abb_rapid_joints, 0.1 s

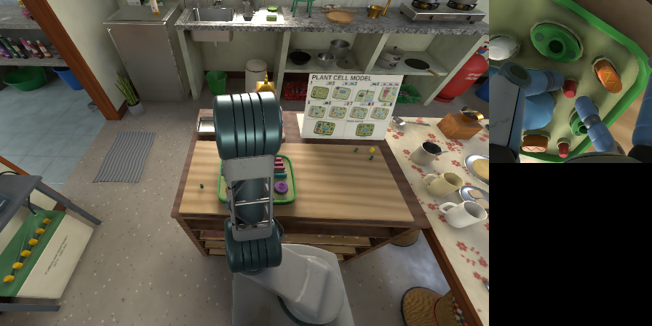R joints -62 55 15 131 -1 33 -65, 434 190 55, 2 2 -100, 29 96 2, 25, tips 0 -23 157, 114 0 146, 0 21 158, -115 0 146. Torso joints 538. Base. Camera 14 163 742, 60 0 -80, 0 -100 0
MoveAbsJ [-62.0,54.8,15.0,130.8,-1.1,33.0,-65.2], vmax, fine, tool0;
g_MoveTo 25.0;
Set_thumb [0.0,-23.3,157.2];
Set_index [114.3,0.0,146.1];
Set_middle [0.0,20.7,157.7];
Set_ring [-114.6,0.0,145.9];
Set_torso [538.0];
Set_base [0.0,0.0,0.0];

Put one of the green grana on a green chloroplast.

MoveAbsJ [-61.9,54.7,11.9,130.3,-1.2,36.6,-64.6], vmax, fine, tool0;
g_MoveTo 26.4;
Set_thumb [0.0,-22.4,157.2];
Set_index [123.3,0.0,139.1];
Set_middle [0.0,22.5,157.3];
Set_ring [-122.6,0.0,138.9];
